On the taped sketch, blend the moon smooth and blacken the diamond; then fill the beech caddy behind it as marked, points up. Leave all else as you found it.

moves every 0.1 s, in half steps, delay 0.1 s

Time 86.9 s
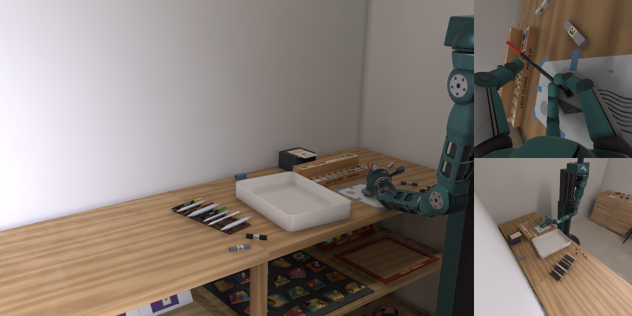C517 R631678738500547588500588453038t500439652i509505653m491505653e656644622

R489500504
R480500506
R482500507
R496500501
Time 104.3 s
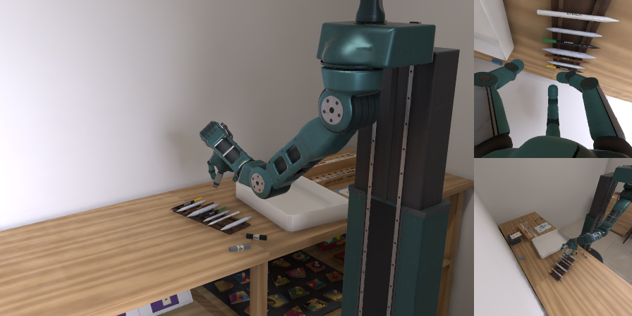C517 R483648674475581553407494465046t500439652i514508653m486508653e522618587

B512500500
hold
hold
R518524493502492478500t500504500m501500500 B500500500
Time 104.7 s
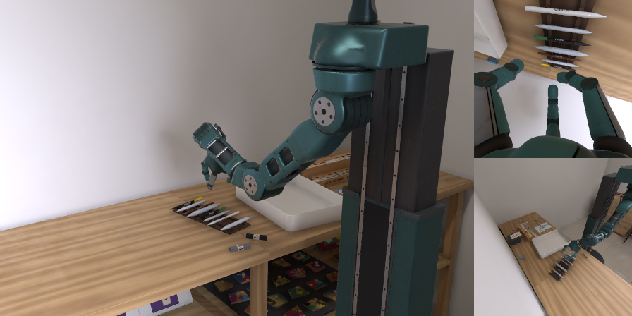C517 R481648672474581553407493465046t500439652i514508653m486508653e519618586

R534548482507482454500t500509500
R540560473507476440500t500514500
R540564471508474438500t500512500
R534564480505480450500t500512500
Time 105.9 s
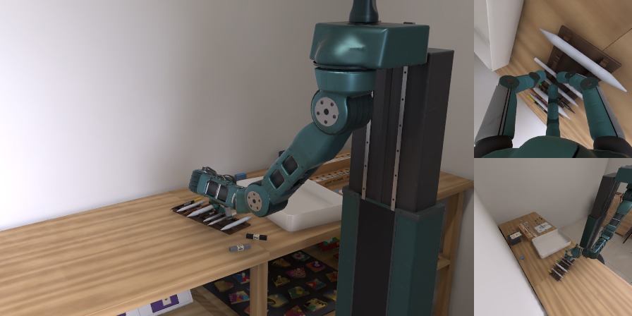C517 R493672665509582556428544447018t500480653i514508653m487508653e521625576

Rt500502500i500500499m500500499
Rt500503499i498499499m502499499
Rt500508497i492496496m508496496
Rt500515493i483490489m517490489
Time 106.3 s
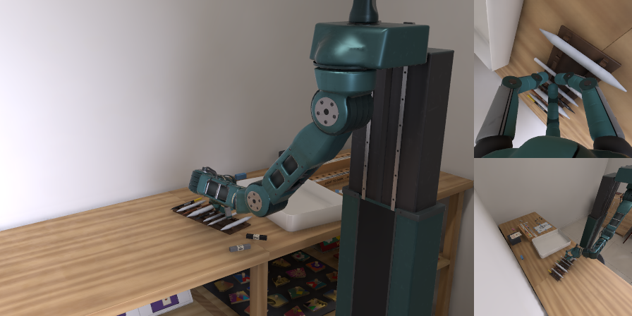C517 R493672665509582556428544447008t500484651i509505650m491505650e521625576

Ri484491489m516491489
Rt500494504i507504504m493504504
R502500502t500493505i508505504m492505504
R503502505
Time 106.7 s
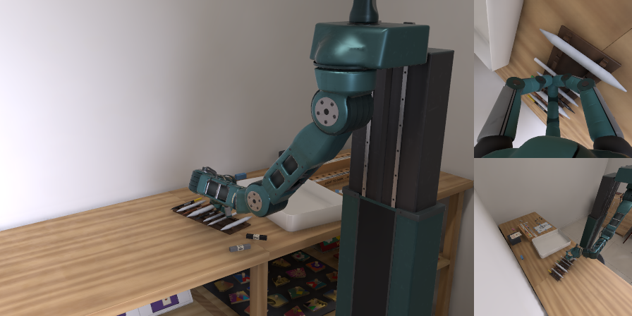C517 R493672666509582556428544447007t500486651i510506651m491505651e521625576

Rt500499501
R500502502
hold
R500502500
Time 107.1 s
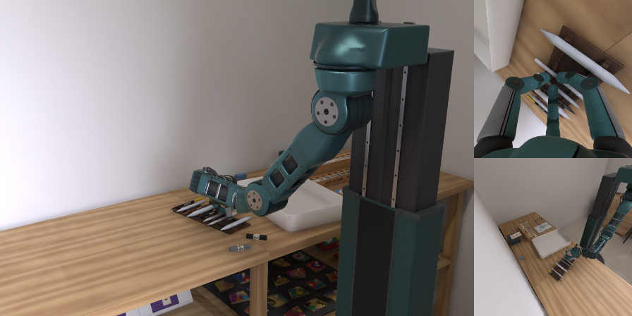C517 R493673666509582556428544447014t500485652i514508652m487508652e520625577

hold
R500504500
R498510502
R495514503
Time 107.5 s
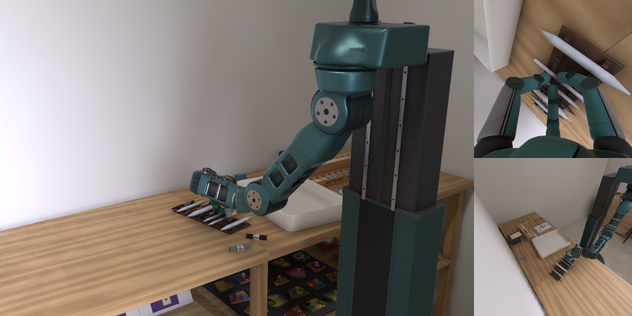C517 R493674666509582556428544447014t500485652i514508652m486508652e520624577

R495516503
R495512503
R497506504
hold
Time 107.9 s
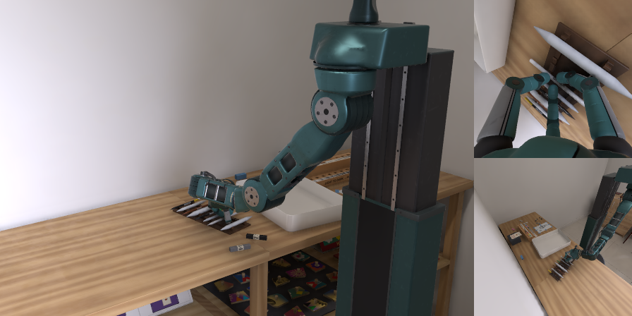C517 R492677667509582556428544447014t500485652i514508652m486508652e519623579

hold
hold
Ri492495499m508495499
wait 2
Ri493496497m505497498
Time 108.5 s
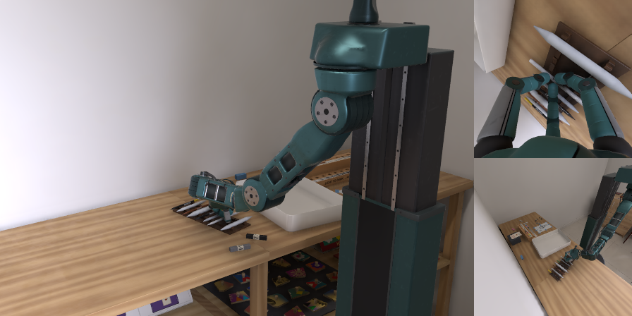C517 R492677667509582556428544447007t500485652i509505653m491505652e519623579

Ri491495496m508496497
Ri488493493m510494495
Ri487492492m512493494
R500502500i486492491m512493493
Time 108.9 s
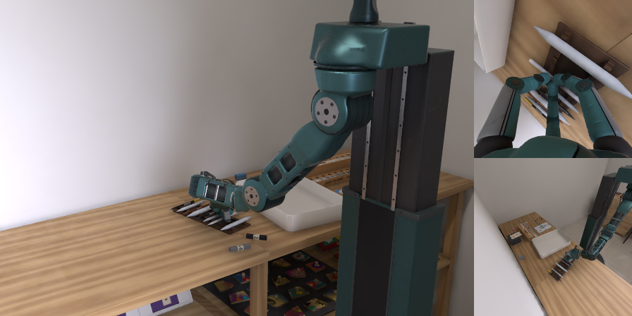C517 R492676667509582556428544447004t500485652i507504652m493504652e519623579

Rm513493492
hold
hold
R495472495499500504500
R482444486499502508500
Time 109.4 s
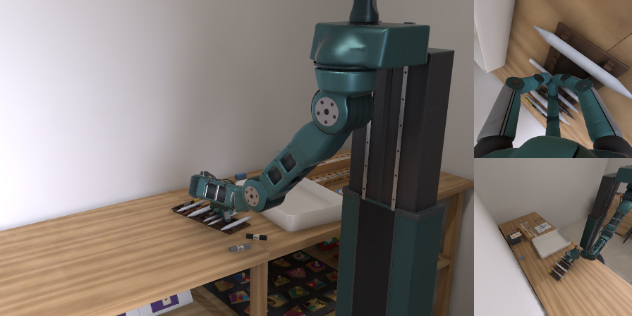C517 R492676667509583556427543447004t500485652i507504652m494504652e519624578

R454438463494502519500
R428448438488504532500
R419458423485502538500
R418462419483500537500
